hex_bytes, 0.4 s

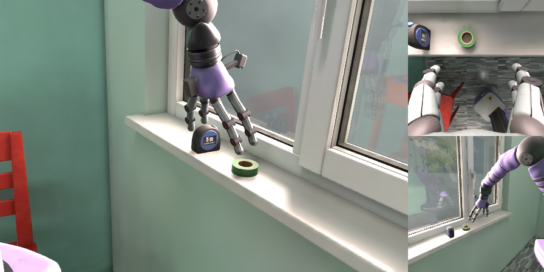R 46 253 721, 24 95 19, 62 0 -78, 126, tips 18 -74 147, 18 74 146, -18 74 147, -18 -74 146. Camera 379, 2 34 94, 100 -5 0

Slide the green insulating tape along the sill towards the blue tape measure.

done
